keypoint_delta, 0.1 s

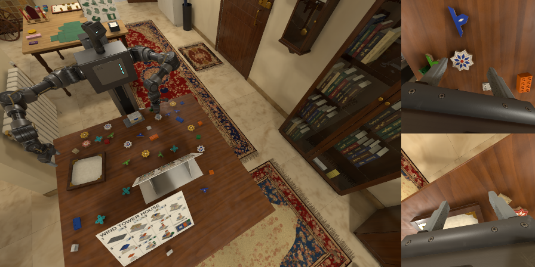R -913 1068 473, 0 100 0, -23 0 97, 80. L -298 1079 906, 0 100 1, 13 1 -99, 81. Base. Camera 1156, 4 83 55, 100 -5 0

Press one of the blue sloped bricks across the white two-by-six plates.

R500500500 L560508500529499506471500490 B500500500
